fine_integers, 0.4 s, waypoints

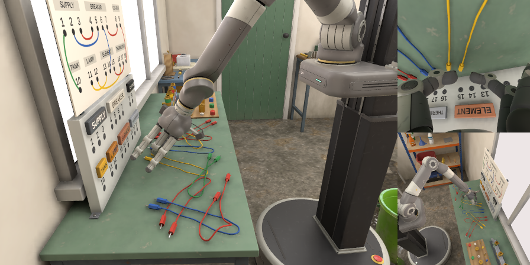R 713 114 56, 51 -17 -84, 43 90 7, 21, tips 0 -24 158, 30 122 159, 0 21 160, -30 122 159. Camera 623 925 479, -5 -91 -41, -100 8 -4
71348,11412,5566,5965,25087,-741,2147,0,-2361,15780,3034,12241,15908,0,2116,16016,-3034,12238,15910

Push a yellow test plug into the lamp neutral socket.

72746,10767,2150,5957,25086,-739,2164,0,-2362,15818,3034,12495,15664,0,2148,16032,-3034,12494,15665
